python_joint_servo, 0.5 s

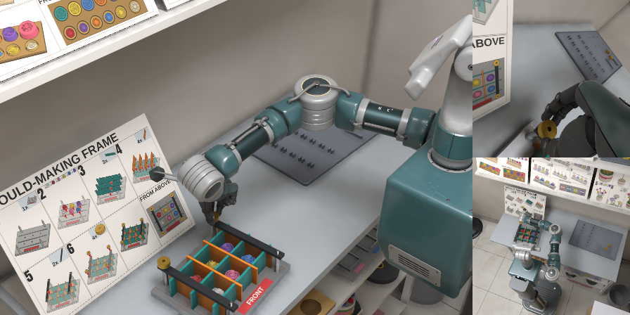R joints 92 -12 -98 74 75 -114 147, 494 153 92, 0 0 -100, 44 -90 0, 19, tips 11 30 124, 24 63 126, 6 64 126, -10 42 57, -22 41 51. Torso joints 670. Base. Camera -220 868 1034, 53 -59 -61, -75 -66 -1
arm.servo_j([1.608, -0.211, -1.709, 1.294, 1.308, -1.996, 2.563])
arm.gripper.move(0.019)
arm.move_thumb(0.011, 0.030, 0.124)
arm.move_index(0.024, 0.063, 0.126)
arm.move_middle(0.006, 0.064, 0.126)
arm.move_ring(-0.010, 0.042, 0.057)
arm.move_little(-0.022, 0.041, 0.051)
torso.move(0.670)
base.move(0.000, 0.000, 0.000)

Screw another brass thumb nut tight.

arm.servo_j([1.624, -0.260, -1.739, 1.170, 1.433, -2.021, 2.715])
arm.gripper.move(0.003)
arm.move_thumb(0.022, 0.054, 0.116)
arm.move_index(0.022, 0.051, 0.121)
arm.move_middle(0.006, 0.049, 0.120)
arm.move_ring(-0.011, 0.042, 0.056)
arm.move_little(-0.021, 0.041, 0.051)
